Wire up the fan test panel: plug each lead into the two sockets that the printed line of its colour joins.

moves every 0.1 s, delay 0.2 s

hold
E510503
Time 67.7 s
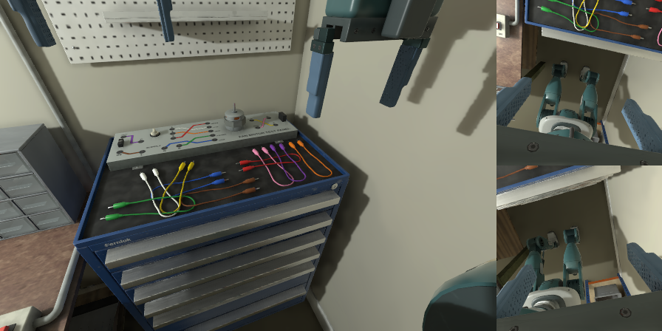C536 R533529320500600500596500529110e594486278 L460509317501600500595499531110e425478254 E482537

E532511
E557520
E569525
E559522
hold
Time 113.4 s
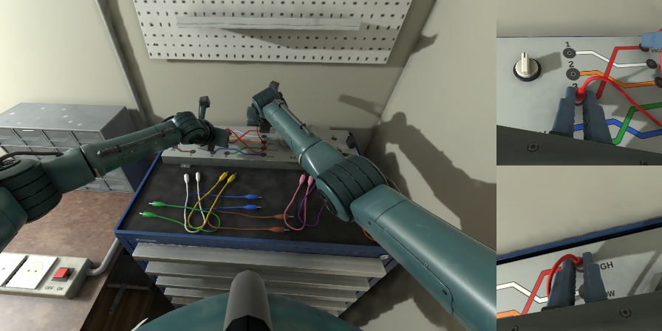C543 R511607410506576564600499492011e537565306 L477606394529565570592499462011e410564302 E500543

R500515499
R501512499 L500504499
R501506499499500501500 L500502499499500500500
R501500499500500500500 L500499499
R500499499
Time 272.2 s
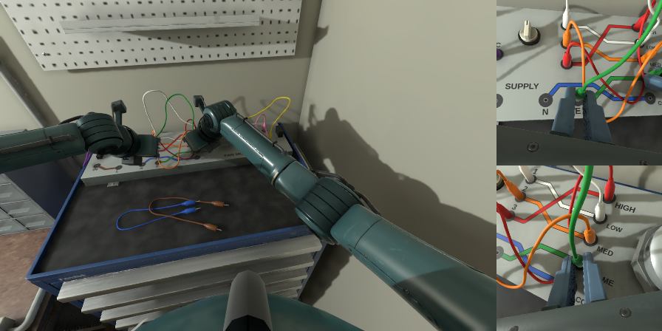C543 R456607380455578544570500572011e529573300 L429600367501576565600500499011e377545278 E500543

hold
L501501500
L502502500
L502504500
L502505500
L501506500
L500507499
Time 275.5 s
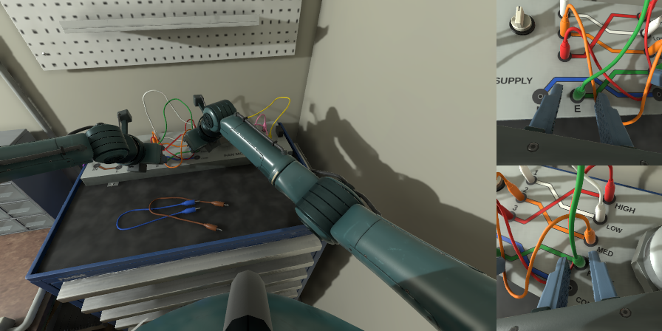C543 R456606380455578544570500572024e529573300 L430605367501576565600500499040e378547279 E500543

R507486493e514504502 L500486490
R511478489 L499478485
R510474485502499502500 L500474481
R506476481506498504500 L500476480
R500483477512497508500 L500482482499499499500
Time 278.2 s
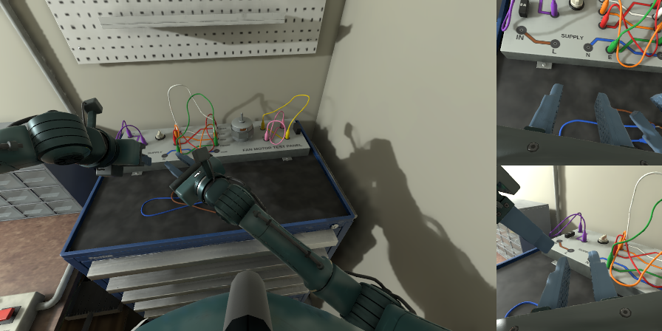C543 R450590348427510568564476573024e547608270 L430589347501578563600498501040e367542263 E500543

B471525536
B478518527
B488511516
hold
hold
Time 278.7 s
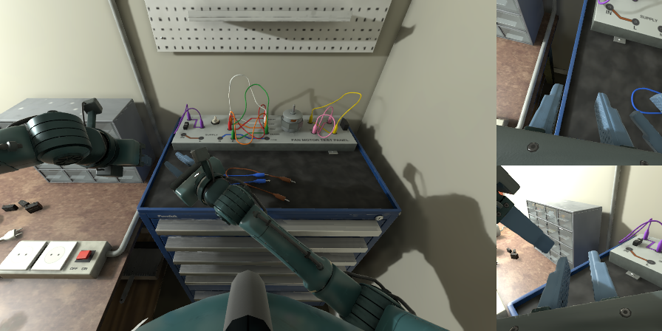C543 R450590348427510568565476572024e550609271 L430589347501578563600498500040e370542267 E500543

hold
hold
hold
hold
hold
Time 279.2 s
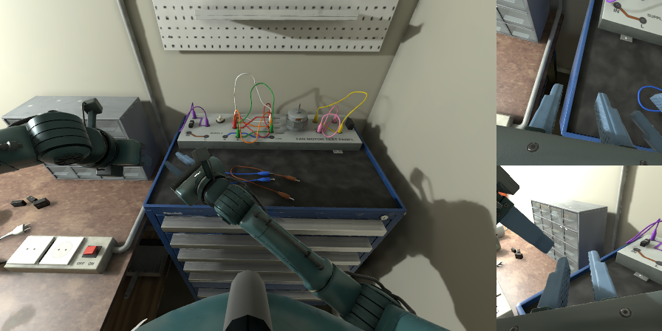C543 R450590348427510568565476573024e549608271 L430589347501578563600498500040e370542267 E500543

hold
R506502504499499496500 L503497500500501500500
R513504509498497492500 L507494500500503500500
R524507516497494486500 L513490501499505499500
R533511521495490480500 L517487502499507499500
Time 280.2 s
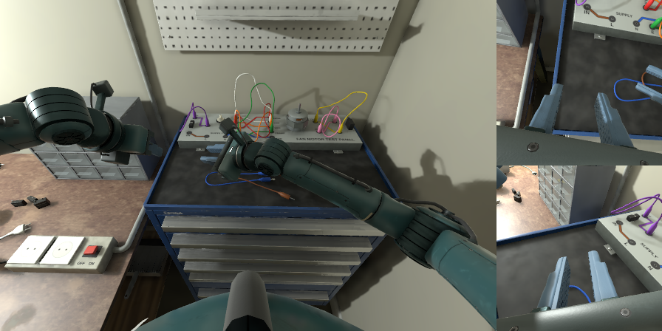C543 R473597363427549547531462587024e577579297 L441580348512579561599496485040e372539272 E500543

R533510512490489479500e498469515 L516490501500507499500
R525509502489495477500 L513495501500506500500
R521508496489500475500 L511498501501505500500
R520507494490504473500 L509500500501505500500
R520507494490505473500 L509500500501505501500
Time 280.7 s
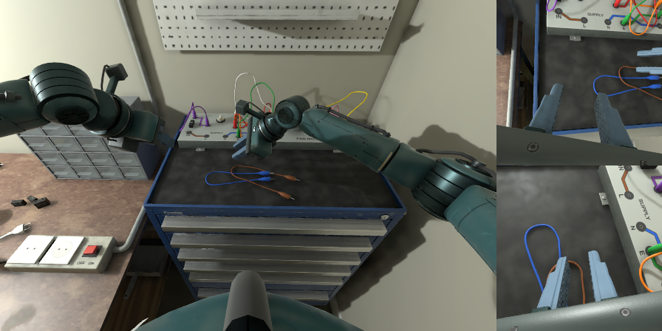C543 R490601368448582525504473596024e576562305 L449575348520578559596496473040e375537276 E500543

R519506493491505473500 L509500500501505501500
R520506493491505473500 L509500501501504501500
R521505493491505472500 L509501500501504501500
R521503493492505472500 L509500500501505500500
R520503492492505473500 L509500500501505500500
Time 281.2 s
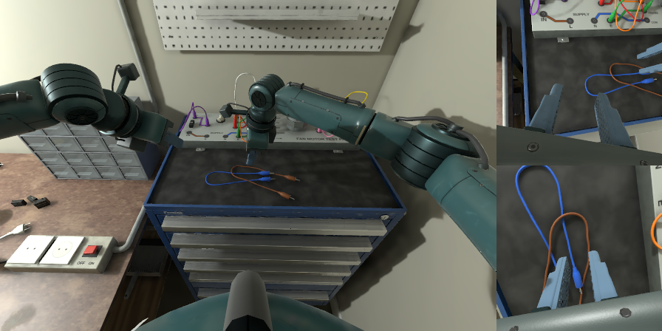C543 R501604364496599512503488599024e562551310 L454575348523578558594498465040e377537278 E500543

R520502492493505473500 L509500501501505500500
R521502493493505472500 L509500501501504501500
R521501494494505472500 L509500500501504501500
R519500494494505473500 L508500500501504501500
R517500494495504476500 L507500500501504500500e503498503
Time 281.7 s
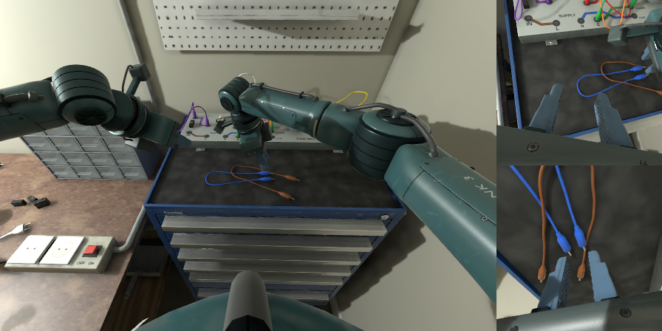C543 R512605361545589498509498600024e541548310 L459575349527577558590500457040e378538280 E500543

R513499495496503481500 L506500500501503500500e503497503
R509499497498501487500 L504500500501502500500e501497501
Le500499500
R501500500500500498500 L501500500
hold
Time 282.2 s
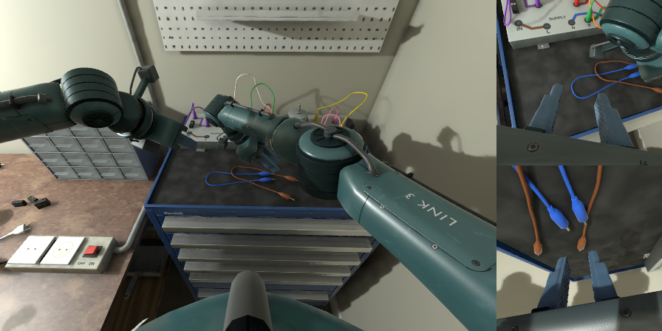C543 R517604358569572490513500599024e525552305 L461575349530576557588501453040e379537281 E500543

L500500500
R501501500
R504503500500501501500
R508506500
R515511500500502502500
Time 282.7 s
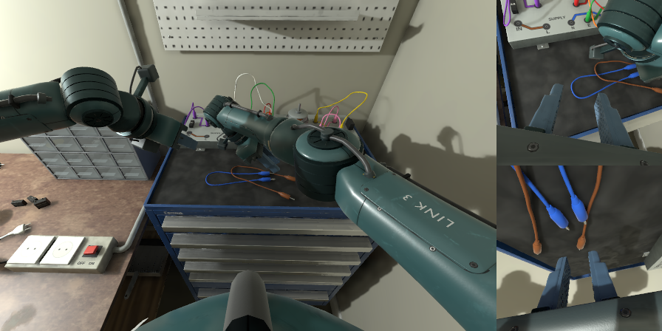C543 R519605358568572490514500599024e525552305 L461575349530576557588500453040e379537281 E500543

R520515499500502502500
R521517499500502502500
R518517499500502502500
R513515499
R508512499
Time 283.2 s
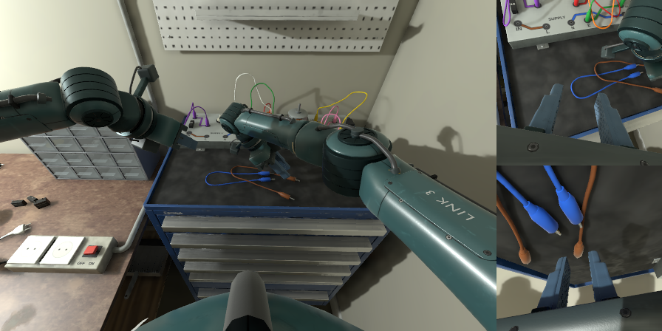C543 R527612358566574488517501598024e538555308 L461575349530576557588500453040e379537281 E500543

R503508499e502500500
R502505499
hold
hold
R501503500500500501476
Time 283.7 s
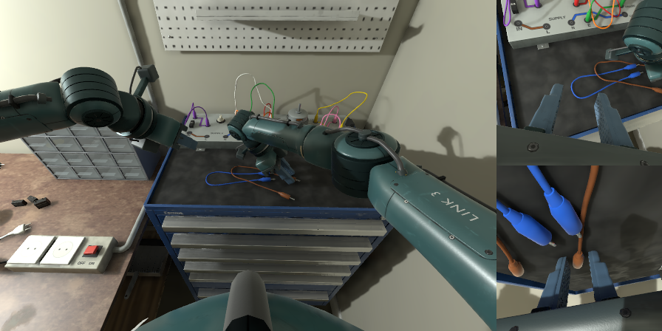C543 R529615358566574488518500598024e540555309 L461575349530576557588500453040e379537282 E500543

hold
hold
hold
hold
hold
hold
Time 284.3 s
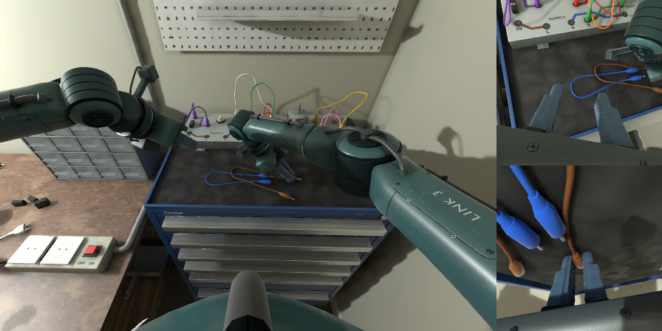C543 R529615358565575488518500598011e541555309 L461575349530576557588500453040e379537282 E500543

hold
R501498500
R500493501
R498482502501501501500
R495473503504501503500 L501500500
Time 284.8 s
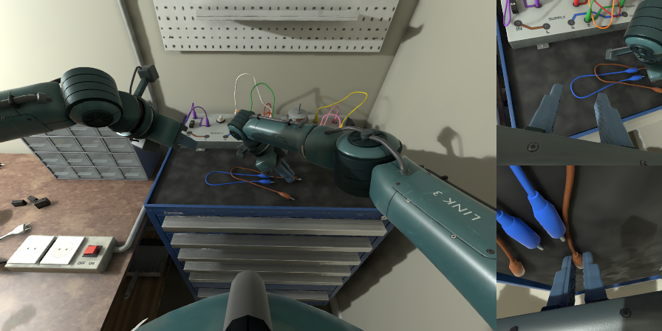C543 R529615358565575488517500598011e541554309 L461575349530576557588500453040e379537281 E500543

R492466507510501508500 L503500500500501500500
R491463511515501513500 L505501500
R489460513518501518500 L506501500
R488458514521502521500 L507501501
R487457516522503522500e538479498 L507501501
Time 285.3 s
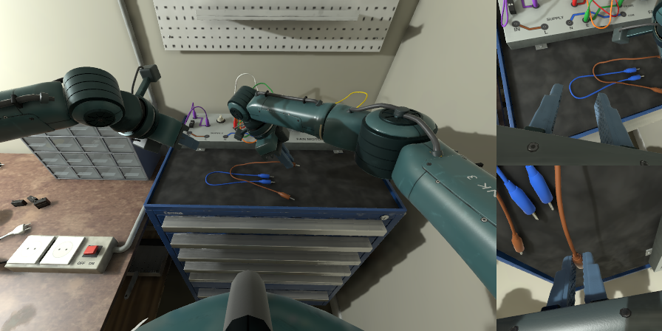C543 R525597362551586504520484597011e555544311 L463576349530576557588500452040e380537282 E500543

R487457516521503522500e534482496 L507501501
R486456516520502522500e531484494 L506501501500501500500
R486455515520502522500 L507501500
R487455513519502522500 L510501500
R488454511517502521500 L513501501500501500500
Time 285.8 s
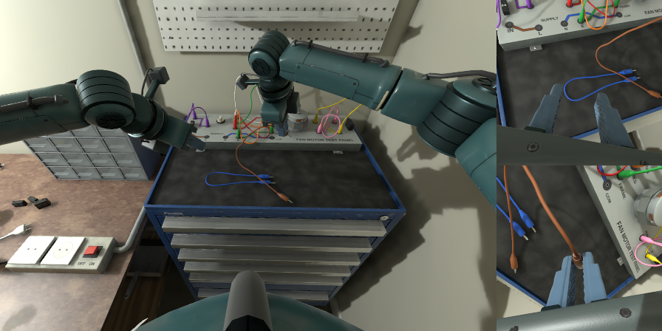C543 R519576370519592534534461586011e573535309 L466576349531576557588500452040e382537285 E500543

R489454509516502520500 L516503501
R489453508515502519500 L518503501
R489452507514502518500 L519503502500501499500
R489452506513502518500e511494495 L519503502500502499500
R489452505513502519500e511495495 L518503501
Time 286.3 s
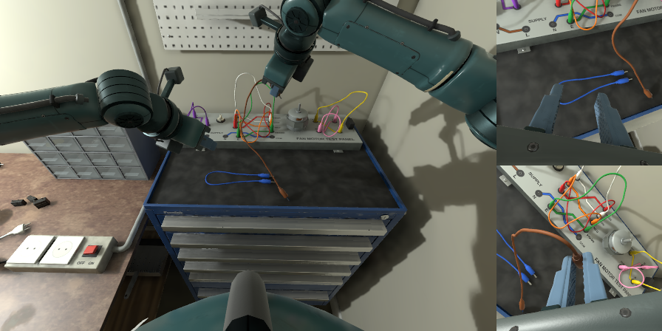C543 R513552375488579560554454571011e582532306 L474577350532576556587500451040e388538291 E500543

R490452505513501519500e509498496 L518503501500501500500
R491454505512501518500e506499497 L518503501500501500500
R492457505511501517500e504499498 L517503502499502500500
R493467503509500513500e502499499 L512502501
R495478502506500509500 L508501500
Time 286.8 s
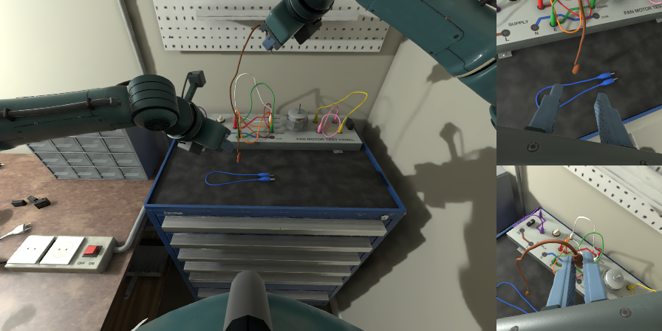C543 R507525378466553578572461558011e585530304 L485579351534577555585499448040e395538297 E500543

R498490501 L504500500
R499497500
hold
hold
hold
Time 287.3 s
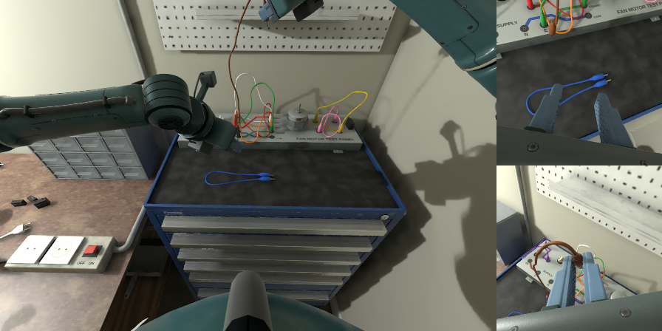C543 R506519378462546580575464556011e585530304 L487579351534577554585499448040e397539298 E500543

hold
hold
hold
hold
hold
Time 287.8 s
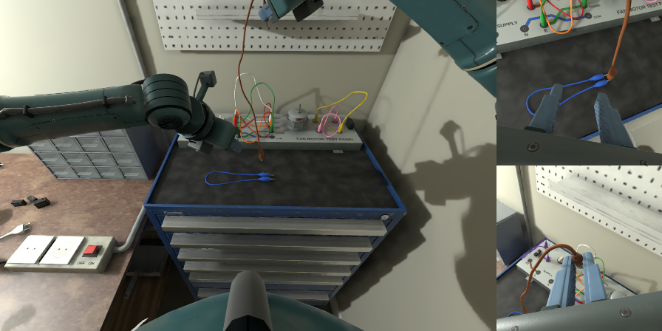C543 R506519378462546580575464556011e585530304 L487579351534577554585499448040e397538298 E500543

hold
hold
hold
hold
hold
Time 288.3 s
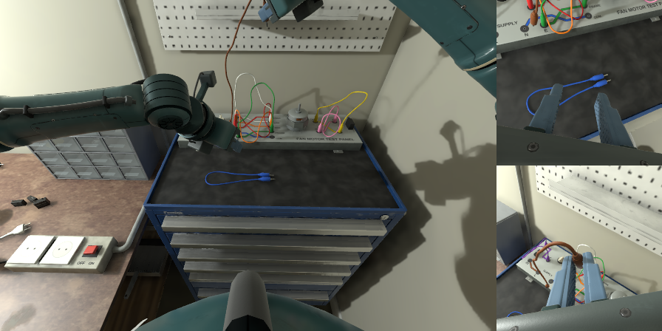C543 R506519378462546580574464556011e585530304 L487579351534577554585499448040e397538298 E500543

hold
hold
hold
hold
hold
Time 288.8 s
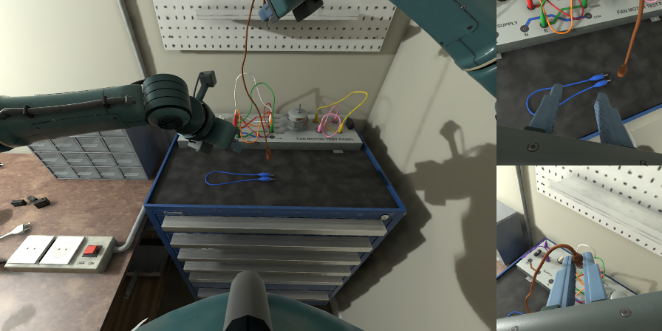C543 R506519378462546580574464556011e585530304 L487579351534577554585499448040e397538298 E500543

hold
hold
hold
hold
hold
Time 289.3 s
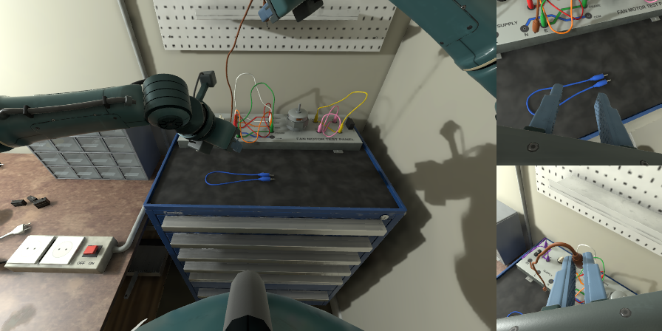C543 R506519378462546580574464556011e585530304 L487579351534577554585499448040e397538298 E500543

hold
hold
hold
hold
hold
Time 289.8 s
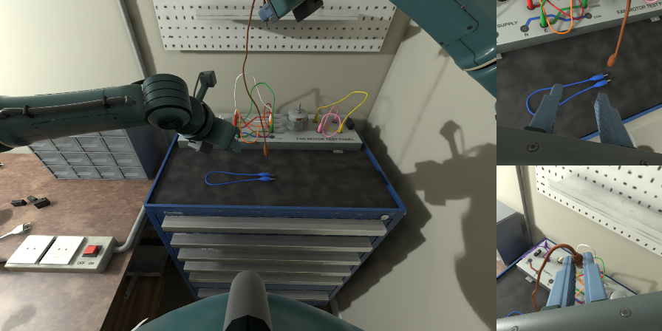C543 R506519378462546580574464556011e585530304 L487579351534577554585499448040e397538298 E500543

hold
hold
hold
hold
hold
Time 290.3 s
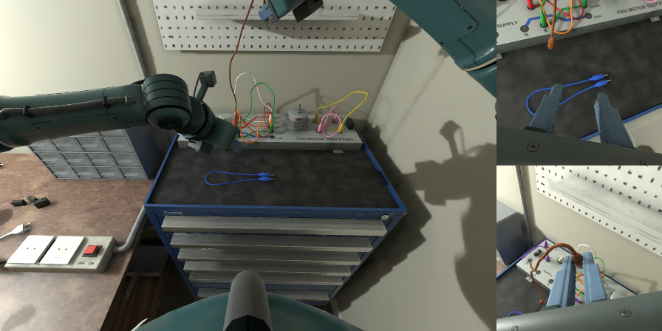C543 R506519378462546580574464556011e585530304 L487579351534577554585499448040e397538298 E500543

hold
hold
hold
hold
hold
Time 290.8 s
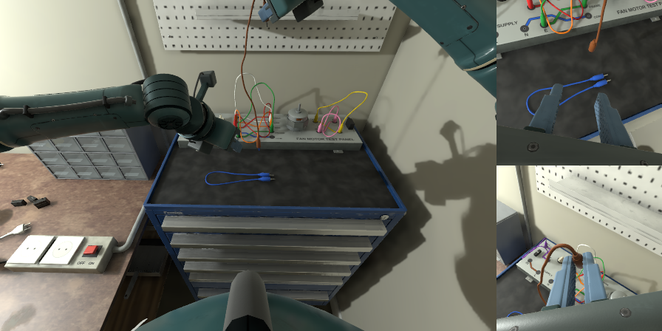C543 R506519378462546580574464556011e585530304 L487579351534577554585499448040e397538298 E500543

hold
hold
hold
hold
hold
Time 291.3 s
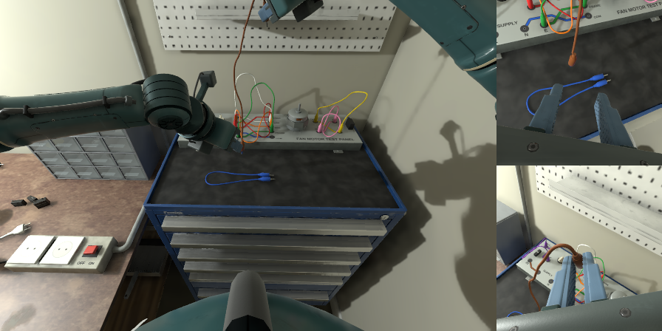C543 R506519378462546580574464556011e585530304 L487579351534577554585499448040e397538298 E500543

hold
hold
hold
hold
hold
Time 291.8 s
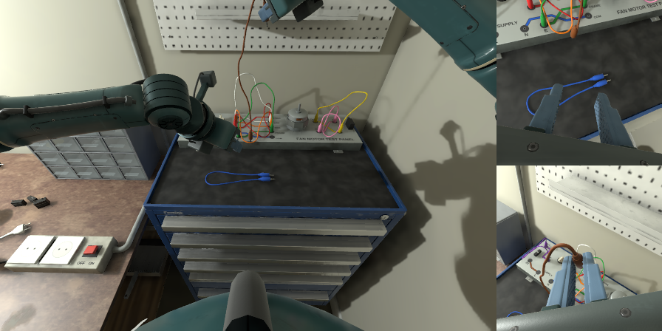C543 R506519378462546580574464556011e585530304 L487579351534577554585499448040e397538298 E500543

hold
hold
hold
hold
hold
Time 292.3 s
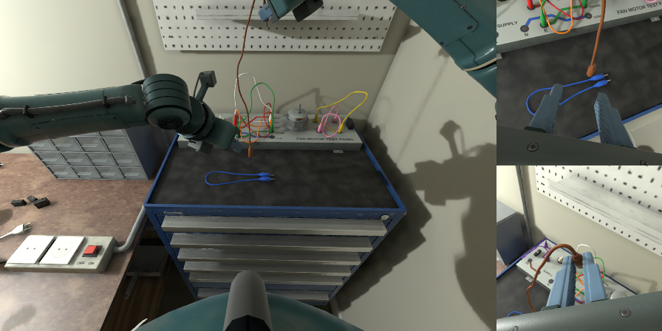C543 R506519378462546580574464556011e585530304 L487579351534577554585499448040e397538298 E500543

hold
hold
hold
hold
hold
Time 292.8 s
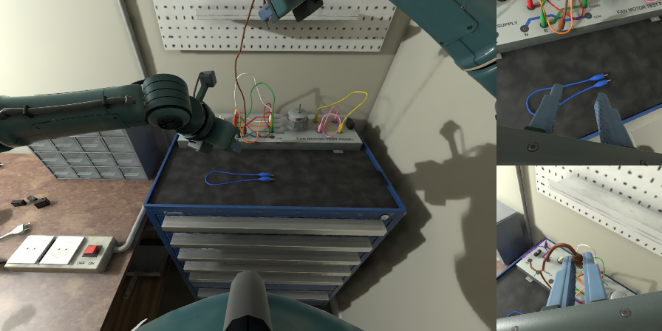C543 R506519378462546580574464556011e585530304 L487579351534577554585499448040e397538298 E500543

hold
hold
hold
hold
hold
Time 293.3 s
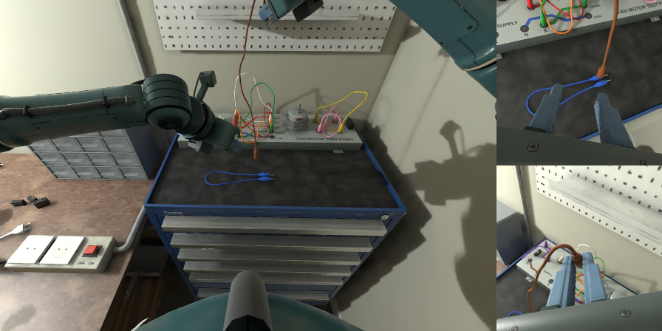C543 R506519378462546580574464556011e585530304 L487579351534577554585499448040e397538298 E500543

hold
hold
hold
hold
hold
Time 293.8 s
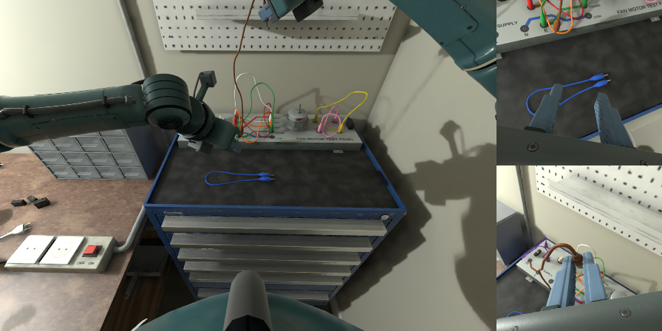C543 R506519378462546580574464556011e585530304 L487579351534577554585499448040e397538298 E500543

hold
hold
hold
hold
hold
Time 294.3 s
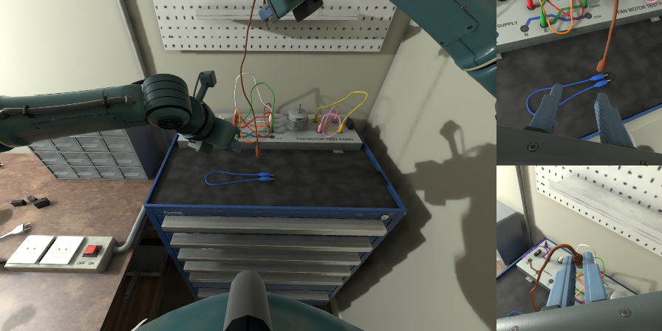C543 R506519378462546580574464556011e585530304 L487579351534577554585499448040e397538298 E500543

hold
hold
hold
hold
hold
